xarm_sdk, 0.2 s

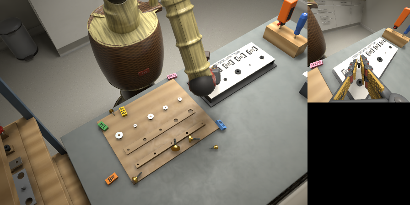R 468 211 100, -55 57 -62, 59 78 20, 10. Base. Camera 1026 -256 891, -55 19 -81, 45 89 -9
arm.set_servo_cartesian([467.8, 211.1, 100.0, 162.2, -49.6, 156.8])
arm.set_gripper_position(67)
base.move(0.0, 0.0, 0.0)

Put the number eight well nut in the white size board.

arm.set_servo_cartesian([477.6, 270.5, 101.2, 161.0, -60.2, 154.0])
arm.set_gripper_position(63)
base.move(0.0, 0.1, 0.0)
